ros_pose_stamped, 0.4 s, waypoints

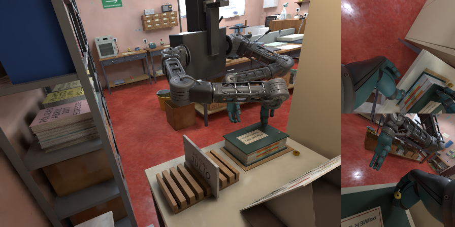R 489 -55 87, 0 -1 -100, -61 79 -1, 16, tips 15 32 124, 23 63 125, 6 64 124, -10 41 62. L 343 -54 60, 80 -55 -25, 20 -14 97, 41, tips 15 -19 124, 21 -74 125, 4 -75 125, -13 -75 121. Base. Camera 918 -785 569, -78 43 -45, 54 83 -12
right_pose: {position: {x: 0.4888, y: -0.0553, z: 0.0870}, orientation: {x: -0.320, y: 0.947, z: -0.006, w: 0.001}}
right_gripper: {position: 0.0164}
right_thumb: {thumb_x: 0.0146, thumb_y: 0.0320, thumb_z: 0.1236}
right_index: {index_x: 0.0233, index_y: 0.0629, index_z: 0.1248}
right_middle: {middle_x: 0.0062, middle_y: 0.0639, middle_z: 0.1245}
right_ring: {ring_x: -0.0099, ring_y: 0.0406, ring_z: 0.0621}
left_pose: {position: {x: 0.3426, y: -0.0537, z: 0.0601}, orientation: {x: 0.699, y: 0.365, z: 0.284, w: 0.545}}
left_gripper: {position: 0.0408}
left_thumb: {thumb_x: 0.0148, thumb_y: -0.0189, thumb_z: 0.1240}
left_index: {index_x: 0.0206, index_y: -0.0744, index_z: 0.1254}
left_middle: {middle_x: 0.0044, middle_y: -0.0750, middle_z: 0.1248}
left_ring: {ring_x: -0.0125, ring_y: -0.0752, ring_z: 0.1213}
base: {forward: 0.0000, left: 0.0000, turn_left: 0.000}

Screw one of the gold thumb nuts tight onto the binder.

right_pose: {position: {x: 0.4869, y: -0.0557, z: 0.0871}, orientation: {x: 0.072, y: 0.997, z: -0.004, w: 0.002}}
right_gripper: {position: 0.0013}
right_thumb: {thumb_x: 0.0167, thumb_y: 0.0496, thumb_z: 0.1177}
right_index: {index_x: 0.0218, index_y: 0.0540, index_z: 0.1219}
right_middle: {middle_x: 0.0060, middle_y: 0.0541, middle_z: 0.1207}
right_ring: {ring_x: -0.0099, ring_y: 0.0416, ring_z: 0.0581}
left_pose: {position: {x: 0.3425, y: -0.0542, z: 0.0599}, orientation: {x: 0.699, y: 0.366, z: 0.284, w: 0.545}}
left_gripper: {position: 0.0407}
left_thumb: {thumb_x: 0.0147, thumb_y: -0.0184, thumb_z: 0.1239}
left_index: {index_x: 0.0206, index_y: -0.0747, index_z: 0.1255}
left_middle: {middle_x: 0.0042, middle_y: -0.0758, middle_z: 0.1248}
left_ring: {ring_x: -0.0123, ring_y: -0.0753, ring_z: 0.1213}
base: {forward: 0.0000, left: 0.0001, turn_left: 0.000}
